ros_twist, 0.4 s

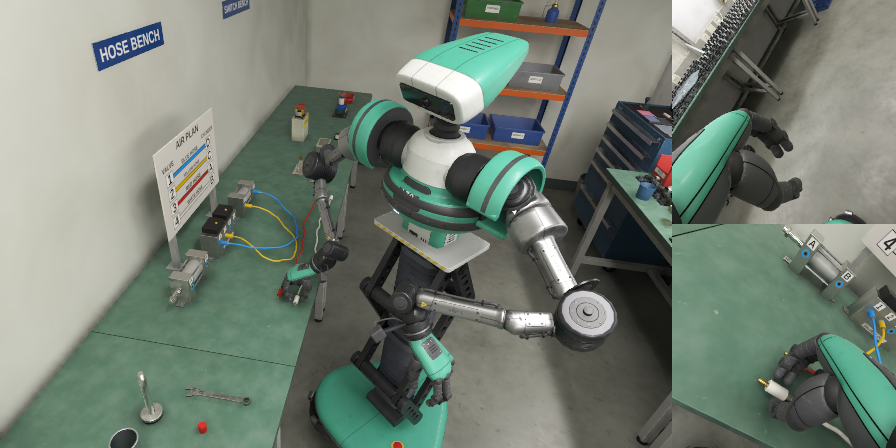R 273 -236 17, 5 0 -100, 67 -75 3, 22, tips 15 28 124, 24 66 125, 7 65 125, -10 40 66, -21 39 59. L 311 299 173, 0 0 -100, 5 -100 0, 32, tips 15 -23 124, 24 -71 125, 6 -71 125, -10 -40 66, -22 -39 59. Base. Camera 869 597 992, -55 -62 -56, -77 63 6

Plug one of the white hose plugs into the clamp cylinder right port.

right_twist: {linear: {x: 0.001, y: 0.000, z: -0.006}, angular: {x: 0.00, y: 0.00, z: 0.00}}
right_gripper: {position: 0.000}
right_thumb: {thumb_x: -0.001, thumb_y: 0.011, thumb_z: 0.000}
right_index: {index_x: 0.000, index_y: -0.012, index_z: 0.000}
right_middle: {middle_x: 0.000, middle_y: -0.012, middle_z: 0.000}
right_ring: {ring_x: 0.000, ring_y: 0.000, ring_z: 0.000}
right_little: {little_x: 0.000, little_y: 0.000, little_z: 0.000}
left_twist: {linear: {x: 0.000, y: 0.000, z: 0.000}, angular: {x: 0.00, y: 0.00, z: 0.00}}
left_gripper: {position: 0.032}
left_thumb: {thumb_x: 0.000, thumb_y: 0.000, thumb_z: 0.000}
left_index: {index_x: 0.000, index_y: 0.000, index_z: 0.000}
left_middle: {middle_x: 0.000, middle_y: 0.000, middle_z: 0.000}
left_ring: {ring_x: 0.000, ring_y: 0.000, ring_z: 0.000}
left_little: {little_x: 0.000, little_y: 0.000, little_z: 0.000}
cmd_vel: {linear: {x: 0.000, y: 0.000}, angular: {z: 0.000}}
